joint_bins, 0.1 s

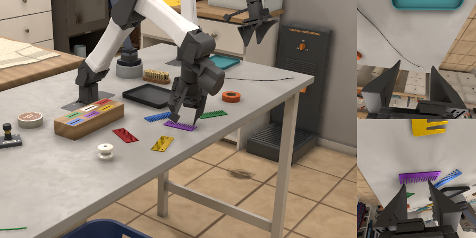R joints -4 37 79 83 67 -120, 424 -298 21, -28 41 -87, -91 -39 11, 54. L joints -6 -5 110 56 81 -18, 348 318 115, 33 -12 -94, 23 97 -4, 75. Camera 1164 -1549 626, -48 79 -38, 85 53 3

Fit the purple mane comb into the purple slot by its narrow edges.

130 128 127 128 131 128 184 128 128 128 128 128 128 255
